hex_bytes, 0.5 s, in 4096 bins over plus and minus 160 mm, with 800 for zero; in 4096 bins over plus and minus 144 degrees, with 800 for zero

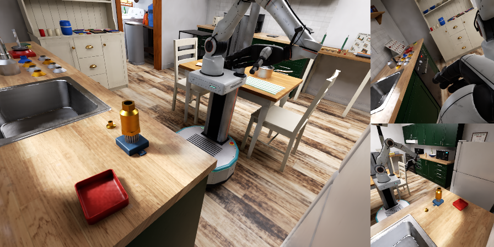R 270 231 873, -80 44 -41, -47 -4 88, 136, tips 21 -15 175, 30 148 177, 6 149 178, -18 150 173, -40 147 146. Base. Camera 449, 4 55 84, 100 -7 0

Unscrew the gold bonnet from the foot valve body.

7F97F2814800800800000800800800800800800800800800800800800800800800C87BC4800
